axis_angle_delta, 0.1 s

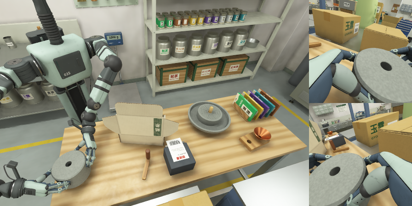R 550 -326 87, -15 86 -48, 99 16 -2, 81, tips 4 -17 99, 17 92 103, 5 91 105, -9 34 55. L 534 -233 81, 16 -85 -50, -98 -19 1, 81, tips 2 17 99, 18 -93 102, 4 -92 105, -8 -34 55. Base. Camera 1010 -248 747, -50 53 -68, 73 69 0

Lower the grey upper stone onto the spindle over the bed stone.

right position: -0.3 1.9 2.3; rotation: 0.33 -0.22 0.92 2.6; gripper: 8.0; thumb: 2.3 2.6 0.7; index: 0.6 -2.1 0.5; middle: 0.3 -0.8 0.1; ring: 0.0 0.0 0.0
left position: 0.0 -1.3 3.0; rotation: -0.94 -0.13 -0.30 2.0; thumb: 2.7 -3.8 0.7; index: 0.4 2.4 0.6; middle: 0.4 1.0 0.2; ring: 0.0 0.0 0.0
base: 0.0 0.0 0.0
